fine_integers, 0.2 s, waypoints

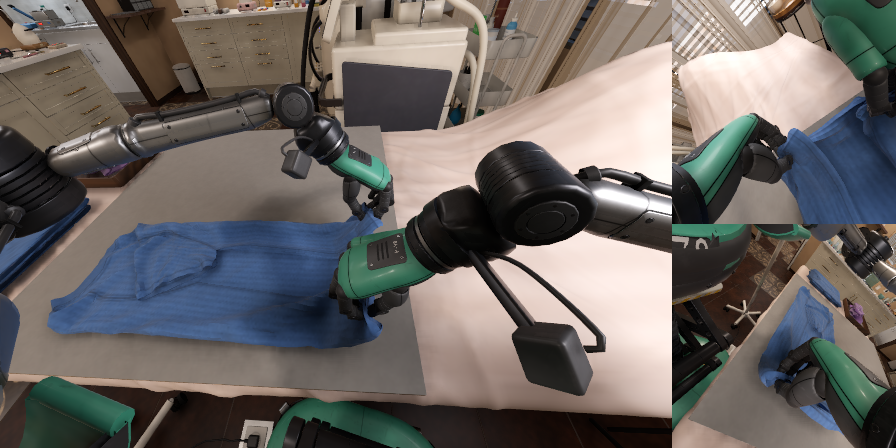R 307 30 879, -1 0 -100, -19 98 0, 4, tips 16 40 123, 21 58 125, 4 61 125, -12 56 122, -27 58 109. L 481 61 879, -1 1 -100, -19 98 1, 3, tips 16 -41 122, 21 -58 124, 4 -59 124, -12 -56 122, -28 -58 109. Base. Head 15 35. Camera 191 23 1188, 63 21 -75, 25 -97 -6
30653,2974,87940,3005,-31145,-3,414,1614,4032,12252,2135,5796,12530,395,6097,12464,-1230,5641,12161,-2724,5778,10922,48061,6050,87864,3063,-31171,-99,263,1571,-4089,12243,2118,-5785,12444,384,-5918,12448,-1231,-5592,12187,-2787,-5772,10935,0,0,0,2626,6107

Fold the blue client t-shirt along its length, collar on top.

30588,3021,87977,3009,-31136,51,0,1616,4872,11950,2036,5097,12232,461,5991,12416,-1221,5539,12121,-2721,5674,10921,48046,6170,87934,3057,-31162,-72,0,1671,-4889,11943,2093,-5307,12300,393,-5692,12358,-1231,-5577,12186,-2784,-5695,10934,0,1,3,2626,6113
